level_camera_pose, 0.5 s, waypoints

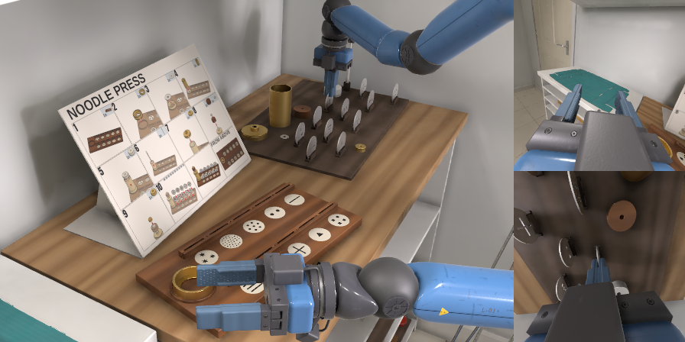R 212 605 1488, 0 100 0, -89 0 46, 1. L -54 479 525, -100 0 -8, -8 0 100, 63. Base. Camera 670, 1 50 86, 100 -1 0
R553651622500600500411500546001 L487620381400500492492500600063 B500500500

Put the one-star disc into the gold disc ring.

R552642621500600500412500547000
